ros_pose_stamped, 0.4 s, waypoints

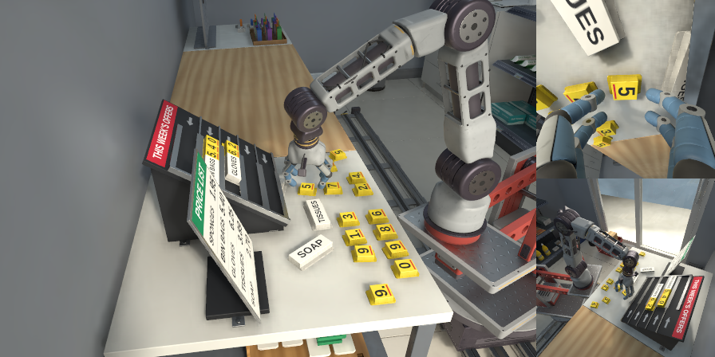R 720 -183 34, -22 -26 -94, 77 -64 0, 57, tips 19 -36 147, 18 37 147, -18 37 147, -18 -36 147. Base. Camera 1222 575 629, -38 -75 -55, -88 47 -4
pose: {position: {x: 0.7201, y: -0.1831, z: 0.0337}, orientation: {x: 0.892, y: 0.418, z: -0.155, w: 0.074}}
gripper: {position: 0.0567}
thumb: {thumb_x: 0.0188, thumb_y: -0.0360, thumb_z: 0.1468}
index: {index_x: 0.0184, index_y: 0.0367, index_z: 0.1468}
middle: {middle_x: -0.0184, middle_y: 0.0368, middle_z: 0.1466}
ring: {ring_x: -0.0184, ring_y: -0.0365, ring_z: 0.1468}
base: {forward: 0.0000, left: 0.0000, turn_left: 0.000}

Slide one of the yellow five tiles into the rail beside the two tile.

pose: {position: {x: 0.7198, y: -0.1832, z: 0.0276}, orientation: {x: 0.892, y: 0.418, z: -0.155, w: 0.074}}
gripper: {position: 0.0268}
thumb: {thumb_x: 0.0188, thumb_y: -0.0218, thumb_z: 0.1468}
index: {index_x: 0.0184, index_y: 0.0229, index_z: 0.1469}
middle: {middle_x: -0.0184, middle_y: 0.0234, middle_z: 0.1467}
ring: {ring_x: -0.0184, ring_y: -0.0231, ring_z: 0.1469}
base: {forward: -0.0001, left: -0.0001, turn_left: 0.000}
